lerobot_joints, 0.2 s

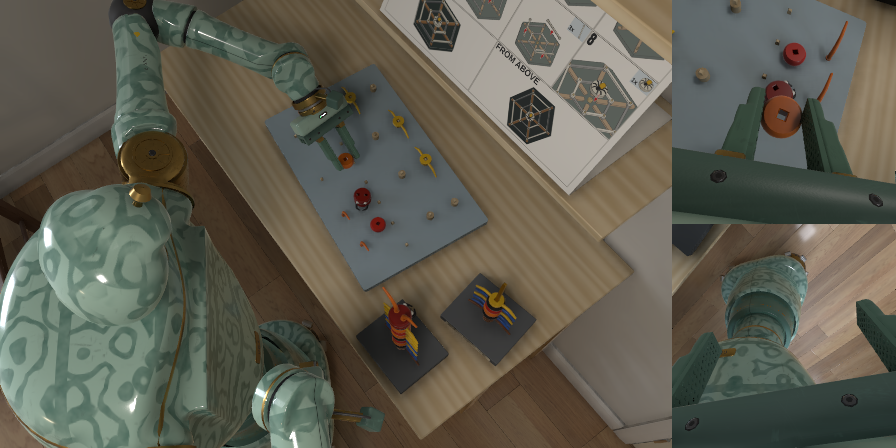R joints 117 46 -80 139 -102 116 -123, 281 -159 293, 0 0 -100, 0 -100 0, 110. L joints 78 102 -93 125 -73 46 -69, 360 348 140, 36 -59 -73, -85 -53 0, 31. Torso joints 340. Base. Camera 399 -243 1187, -6 40 -92, 99 -10 -11
{"right_j1.pos": 116.7, "right_j2.pos": 45.9, "right_j3.pos": -80.3, "right_j4.pos": 139.4, "right_j5.pos": -101.5, "right_j6.pos": 116.4, "right_j7.pos": -123.2, "right_grip.pos": 100, "left_j1.pos": 78.5, "left_j2.pos": 102.4, "left_j3.pos": -92.8, "left_j4.pos": 124.9, "left_j5.pos": -72.9, "left_j6.pos": 45.6, "left_j7.pos": -69.2, "left_grip.pos": 28, "t1.pos": 339.6, "forward.pos": 0.0, "left.pos": 0.0, "turn_left.pos": 0.0}

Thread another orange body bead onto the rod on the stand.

{"right_j1.pos": 116.6, "right_j2.pos": 46.0, "right_j3.pos": -80.3, "right_j4.pos": 139.4, "right_j5.pos": -101.5, "right_j6.pos": 116.4, "right_j7.pos": -123.2, "right_grip.pos": 100, "left_j1.pos": 78.2, "left_j2.pos": 94.4, "left_j3.pos": -85.3, "left_j4.pos": 128.7, "left_j5.pos": -86.5, "left_j6.pos": 46.3, "left_j7.pos": -46.3, "left_grip.pos": 19, "t1.pos": 339.6, "forward.pos": -0.1, "left.pos": 0.2, "turn_left.pos": 0.0}
